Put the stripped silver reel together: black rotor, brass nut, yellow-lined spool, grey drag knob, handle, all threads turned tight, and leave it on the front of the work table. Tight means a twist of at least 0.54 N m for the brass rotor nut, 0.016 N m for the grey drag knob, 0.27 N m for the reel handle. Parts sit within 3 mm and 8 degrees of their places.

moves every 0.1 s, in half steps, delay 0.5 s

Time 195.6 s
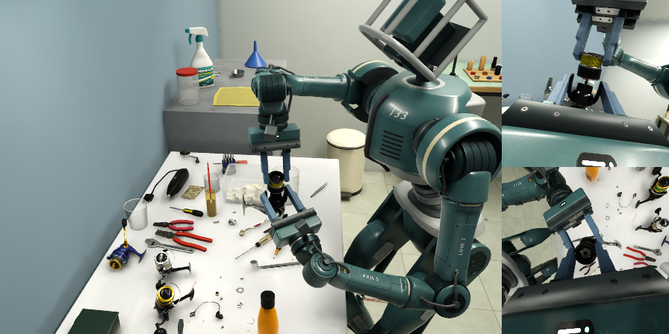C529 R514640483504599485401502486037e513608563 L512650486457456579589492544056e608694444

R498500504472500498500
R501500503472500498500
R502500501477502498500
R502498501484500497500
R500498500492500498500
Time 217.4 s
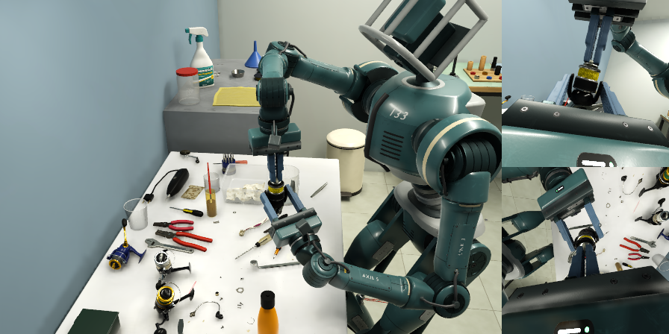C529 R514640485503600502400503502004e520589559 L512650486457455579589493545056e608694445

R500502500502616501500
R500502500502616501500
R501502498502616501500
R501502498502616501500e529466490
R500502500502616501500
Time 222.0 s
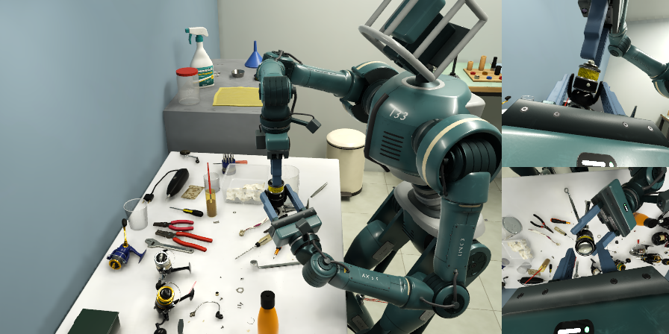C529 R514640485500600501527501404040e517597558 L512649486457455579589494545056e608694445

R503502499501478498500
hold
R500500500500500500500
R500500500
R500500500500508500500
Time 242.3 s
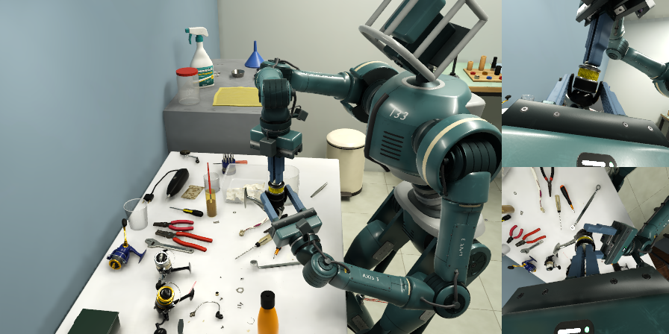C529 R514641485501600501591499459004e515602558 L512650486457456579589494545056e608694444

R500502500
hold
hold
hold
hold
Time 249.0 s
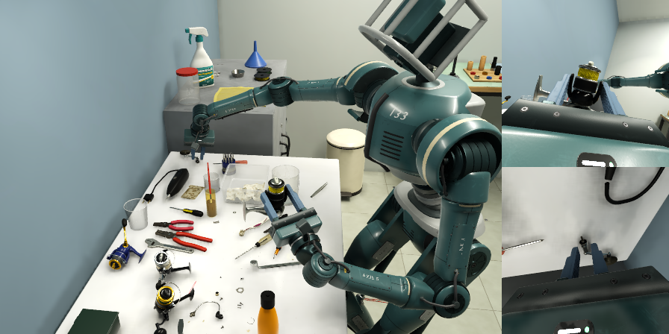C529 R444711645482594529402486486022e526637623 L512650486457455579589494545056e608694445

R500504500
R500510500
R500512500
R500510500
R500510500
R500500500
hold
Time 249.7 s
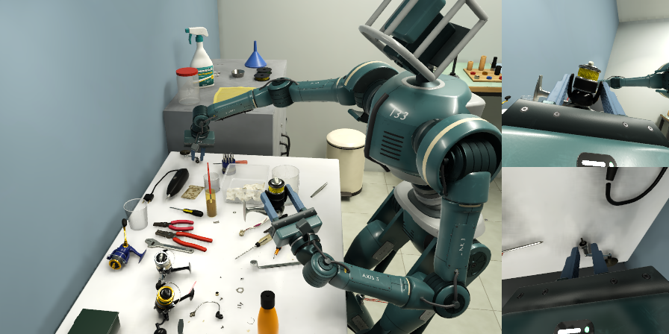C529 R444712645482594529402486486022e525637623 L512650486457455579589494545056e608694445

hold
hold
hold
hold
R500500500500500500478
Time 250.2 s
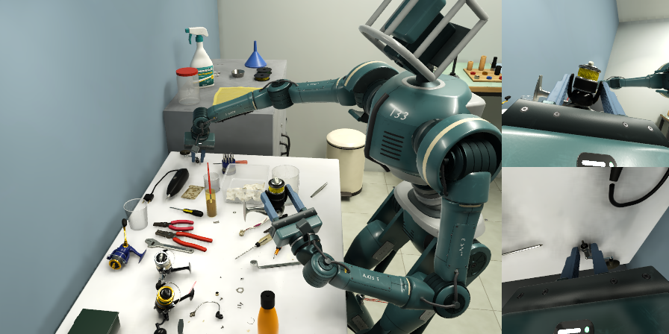C529 R444713645483594529402486486022e525638622 L512650486457455579589494545056e608694445

R500500500498500499500
hold
hold
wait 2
R500500500
hold
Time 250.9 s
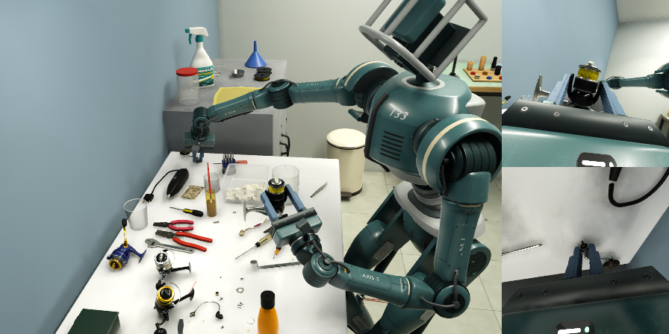C529 R444713645483594528402486486013e525638622 L512650486457455579589494545056e608694445

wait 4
R500494500
R500484500
R500474500
R500470500
R502474501
R500480500
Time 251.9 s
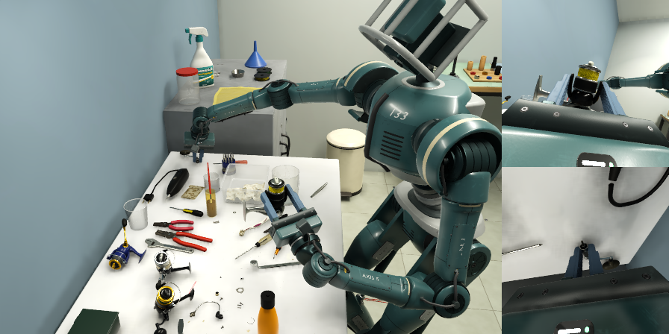C529 R444713645483594528402486486013e525638622 L512650486457455579589494545056e608694445

R500490500
hold
hold
hold
hold
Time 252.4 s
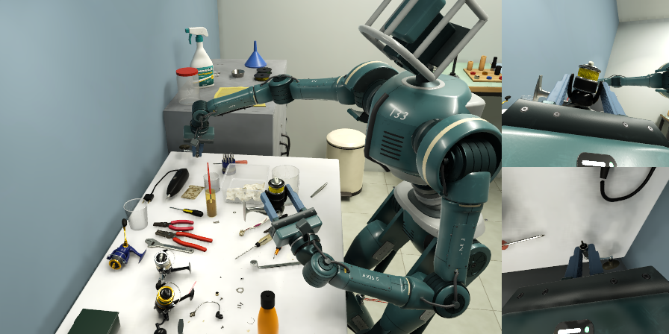C529 R444706645483594528402486486013e526634625 L512650486457455579589494545056e608694445

hold
R506488496
R515472492
R526450488500502500500
R535436481500504500500
R547432471500506500500
R560438462500508500500
R572454450498508499500
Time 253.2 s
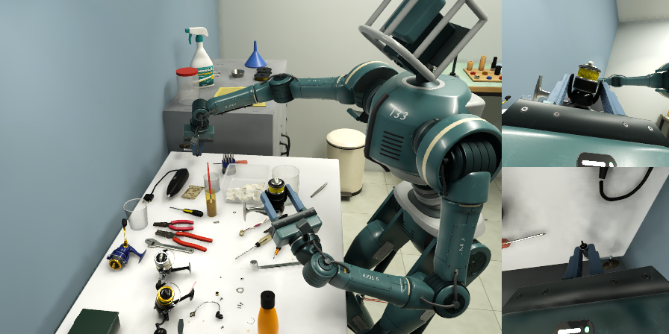C529 R445704645483594528402486486013e528632628 L512650486457455579589494545056e608694445

R585464439499510497500
R593472431499512497500
R590478428501512498500
R581486419500512500500 L504498497
R575492407498512499500 L507496490
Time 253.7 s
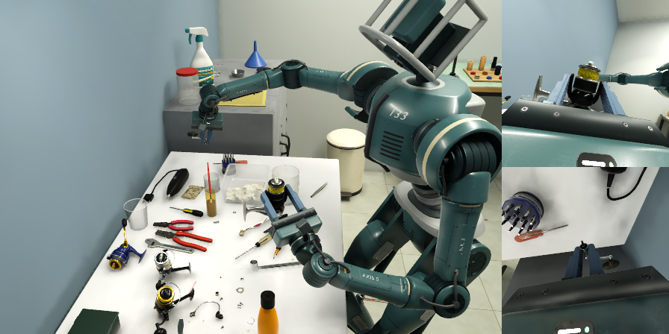C529 R458687637483594529402485491013e541625641 L512650486457455579589494545056e608694445

R567498401499510497500 L510492483
R560502398499510497500e463500476 L515488478
R555504393499510497500 L519486474
R545504391500508500500 L520486472
R529510388500506500500 L519486474
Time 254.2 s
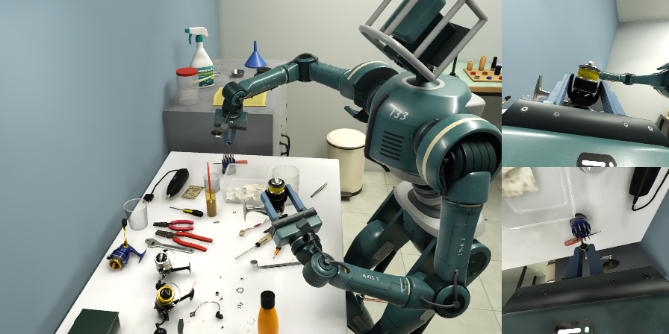C529 R481681616486594531401485501013e548623646 L513649485457455579589494545056e609694444

R511514388501506498500 L516488476499500502500
R498516384 L511490481
R490516382498502499500 L508494488
R487518383497502501500e442502399 L504496495
R483520388499502502500e450488396 L503498499
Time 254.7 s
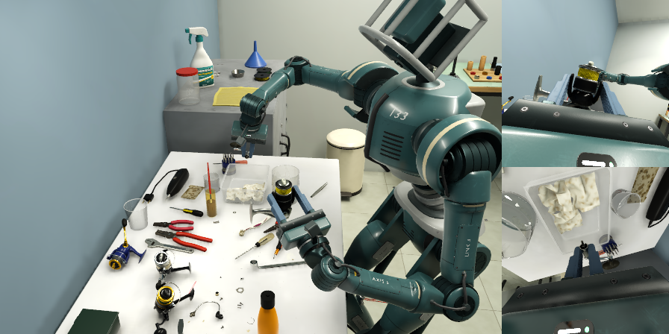C529 R496681587489594532402485510013e534625635 L518646479457456579589494545056e612693440

R478524394e461500395
R473530403e474514401
R469538408
R466540413
R468540423
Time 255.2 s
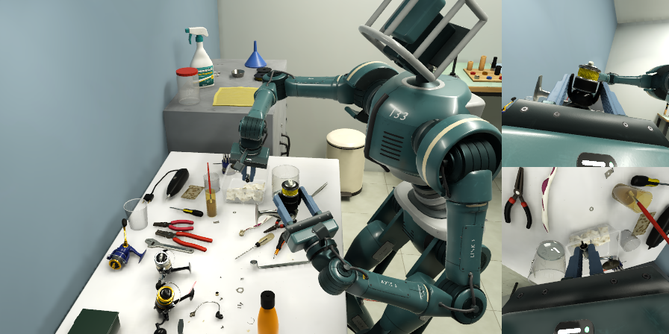C529 R494686555491594532402486513013e515627607 L520644475458456579589495545056e614693438

R472540433
R479544452
R484546473
R488544488
R492540494
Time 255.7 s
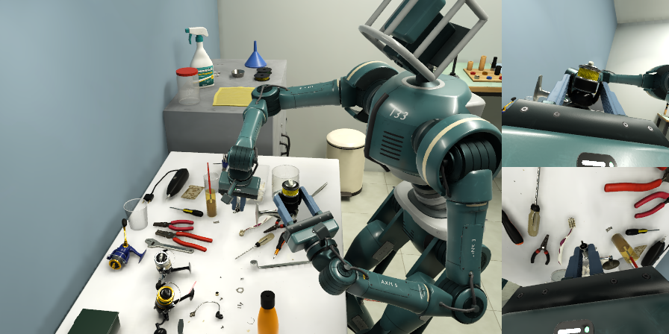C529 R486696529492594532402487514013e511632581 L520644475457456579589495545056e614692438

R495530496
R496518498
R498508499
hold
hold
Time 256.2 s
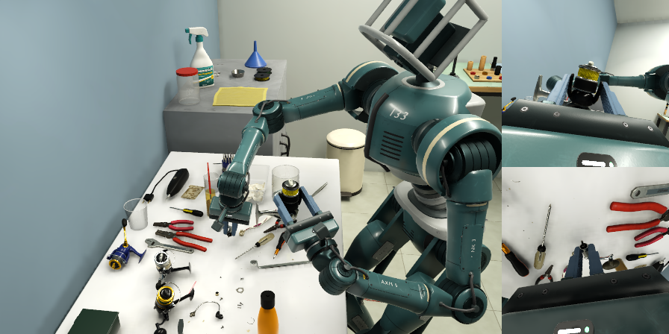C529 R481707519491594532402486514013e513638570 L520644475458456579589495545056e614692438

hold
R500502500
R500506500
R500508500
R500508500
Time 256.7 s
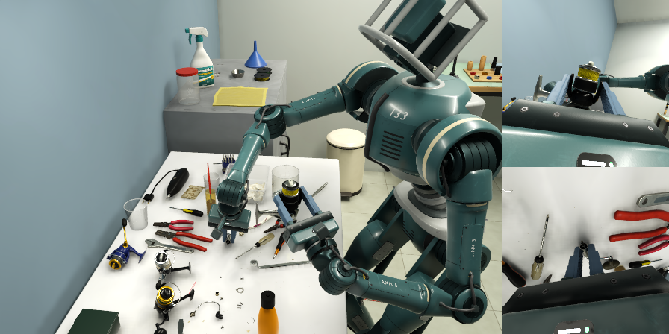C529 R481711519491594532402486513013e513640569 L520644475458456579589495545056e614692438

R500508500
R500510500
R500510500
R500500500
hold
hold
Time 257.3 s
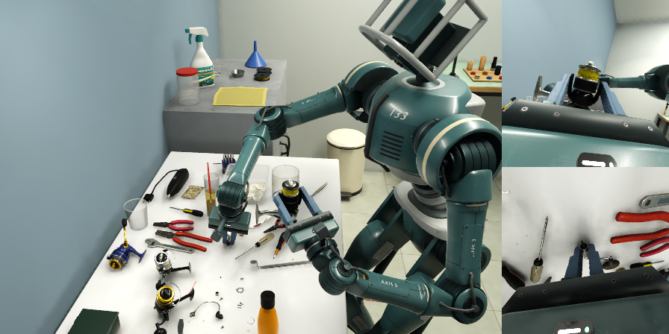C529 R481713519491594532402486513013e513641568 L520644475458456579589495545056e614692438

hold
hold
hold
hold
hold
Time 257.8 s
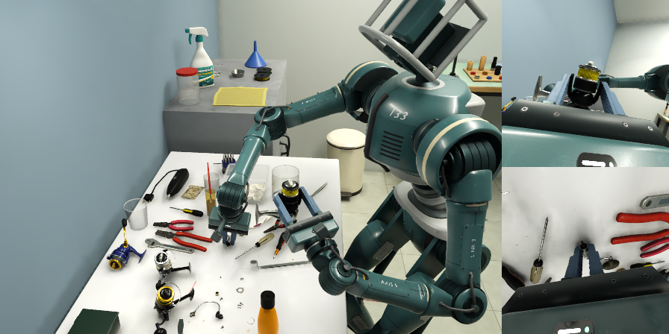C529 R481713519491594532402486513013e513641568 L520644475458456579589495545056e614692438

hold
R500500500500500500511
hold
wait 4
R502494501
R502484501
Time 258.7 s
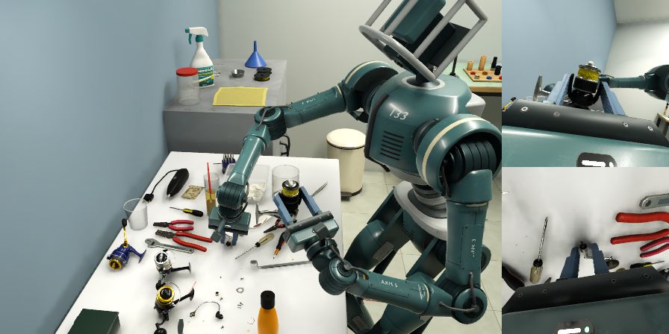C529 R481713519491594532402486513023e513641568 L520644475458456579589495545056e614692438

R500472500496500500507
R500464500487500500500
R499468502471498501500
R499478502451498501500
R501486503436496500500
R502490501426496502500
R502488501424496501500
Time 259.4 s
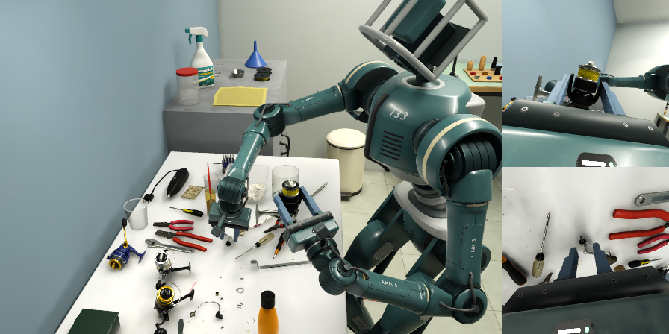C529 R481708519491596527402487514031e512638572 L520644475458456579589495545056e614692438

R501486503424494501500
R501484503426494502500
R501482503426496502500
R500484504439498502500
R497488505459498503500
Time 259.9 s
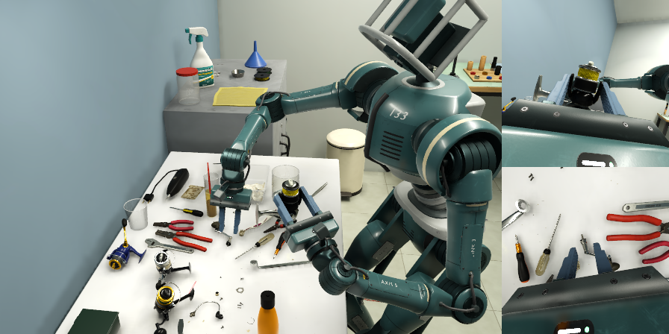C529 R481703519489594468402494516031e518642605 L520644475458456579589495545056e614692438

R498494504475498501500
R499498502
hold
R501500498
R501500498500500500500
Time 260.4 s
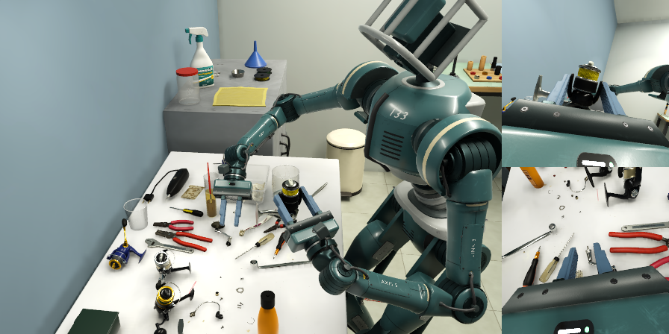C529 R481698520489560420401500514031e532652623 L520644475458456579589495545056e614692438

hold
hold
hold
hold
R501506498500500500495
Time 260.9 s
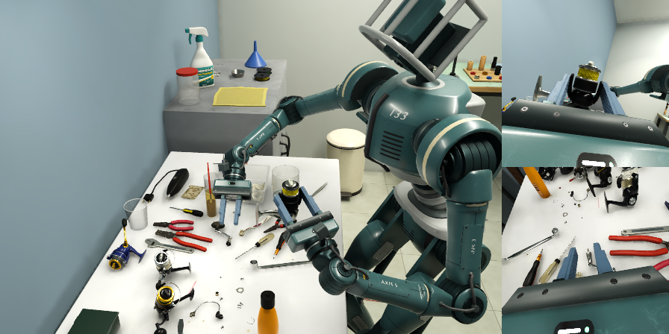C529 R481698521489556418401500514031e533654624 L520644475458456579589495545056e614692438

R500514496
R498526490500498500500
R498534486
R498538486
R499536488
R498530490
R499526493
R499518497
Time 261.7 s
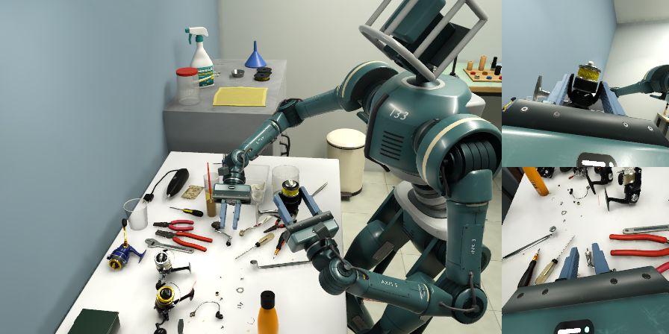C529 R481703519489556418401501513026e533657621 L520644475457456579589495545056e614692438

R500510500
R500504500
hold
hold
hold
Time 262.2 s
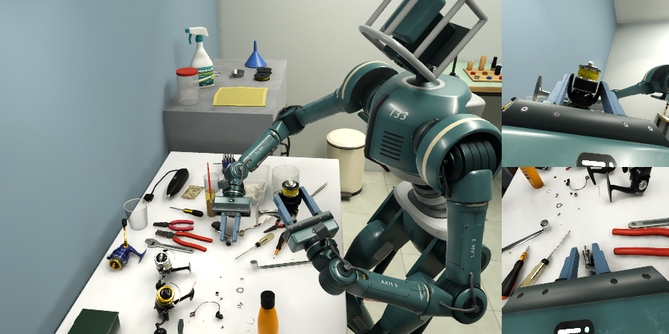C529 R480711516489556418401500513026e533661617 L520644475458456579589495545056e614692438

R500504500
R500508500
R500510500
R500500500
hold
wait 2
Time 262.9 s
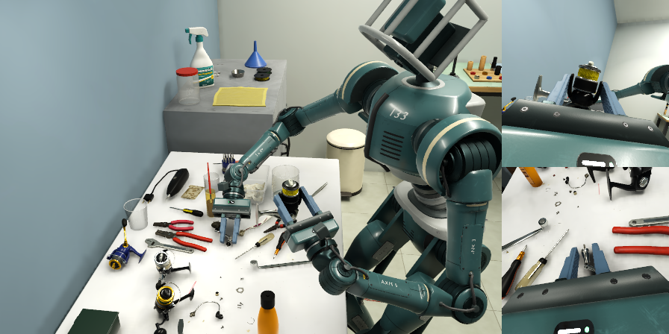C529 R480712516489556418401500513025e533662617 L520644475458456579589495545056e614692438

hold
hold
R500500500500498500475
R500498500
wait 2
R500500500
hold
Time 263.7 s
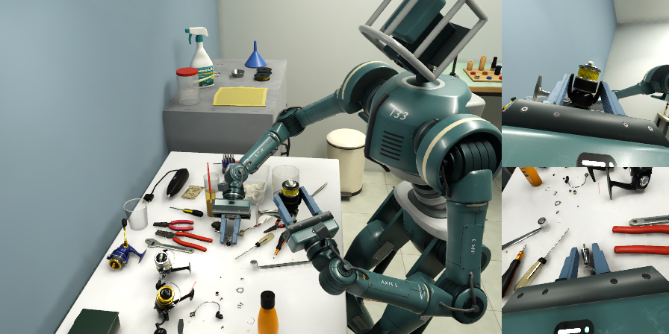C529 R480712516489556418401500513026e533662617 L520644475458456579589495545056e614692438

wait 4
R500486500
R502468501 L499500502
R512446497502498501500 L493504510
R526426492 L485508522
R548412488500496500500 L474514536
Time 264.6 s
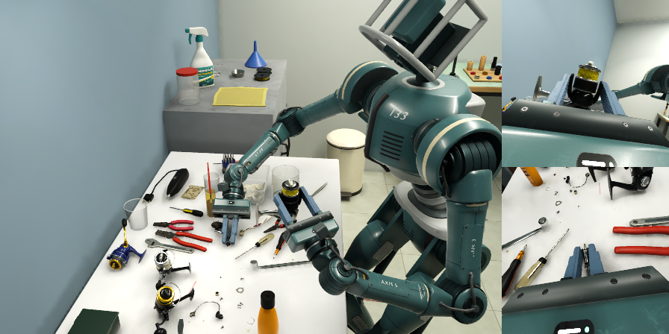C529 R480712516490556418401500512014e533662617 L520644475458456579589495545056e614692438

R566408483497494501500 L468518544
R574406480498494499500 L473516538
R579404478498494499500 L481512526
R582406477498494499500 L491506514
R580410476498494499500
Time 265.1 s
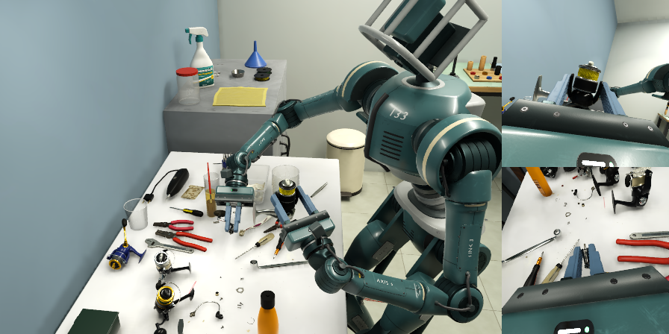C529 R486695515491556418401500511014e532653622 L517647480458456579589495545056e611693441

R564426473498494499500 L500498500
R548442465
R526468459
R510486456
R501496465
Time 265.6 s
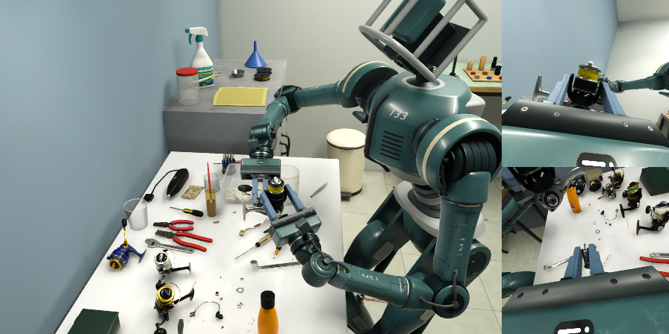C529 R508670509495555417400499506014e531644627 L512649486458456579589495545056e607694444

R500500478
R501500489
hold
R500500500
hold
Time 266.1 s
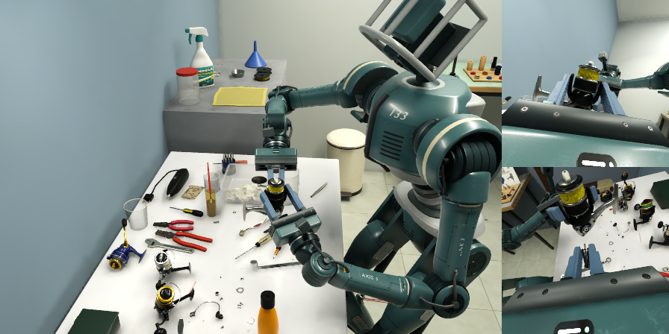C529 R514661498497555416400500504014e524644618 L512649486457456579589495545056e607694444

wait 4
R498500499500494500500e496490498
R495500497499488502500
R491500496501482503500
R491500496500476504500
R489498495500470504500
R487498494498468504500
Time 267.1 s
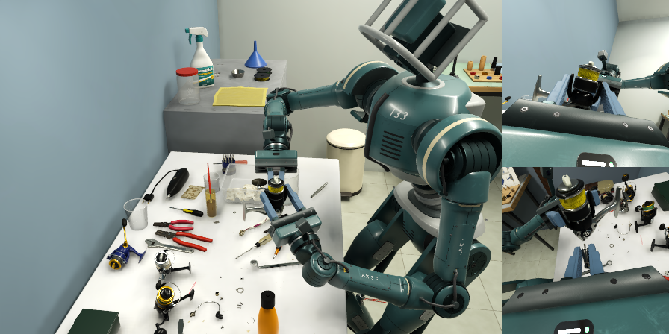C529 R514661497498554416400500502014e523643617 L512649486457456579589495545056e607694444

R488498492498470504500
R489498495498472504500
R493498497498480504500
R496498498498486504500
hold
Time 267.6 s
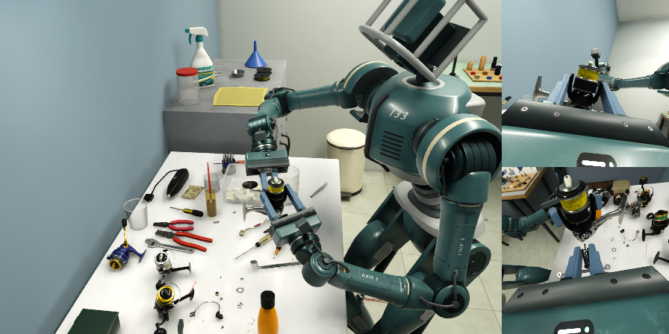C529 R511661495516555418402497478014e521643613 L512649486457456579589495545056e607694444

hold
hold
hold
hold
hold
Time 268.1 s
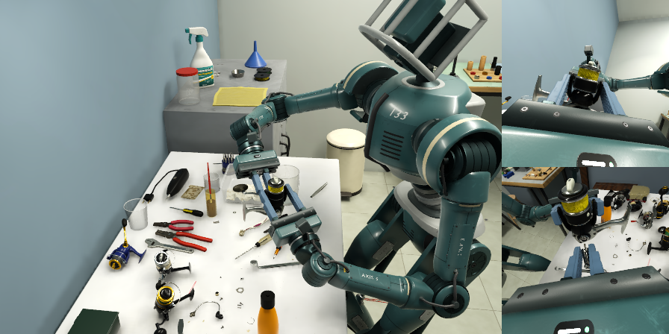C529 R510661495529554421408494462014e519645608 L512649486457456579589495545056e607694444

R501500498494500499500
R502500496487500498500
R502502496486502498500
R503500495486502498500
R503500493
R502500492
R503500493
R503500493
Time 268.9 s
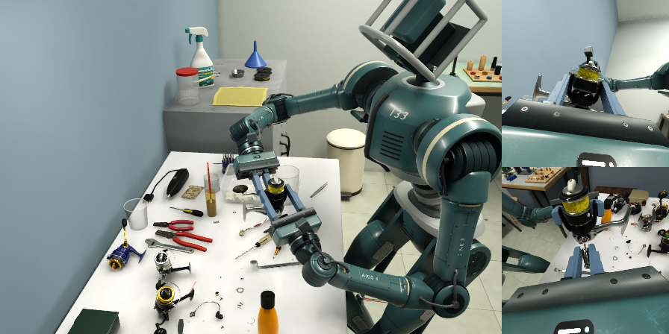C529 R510661494529549418407492463014e521648609 L512649486457456579589495545056e607694444

R503502495
R502504496
R502504496
R502504496
R500504500
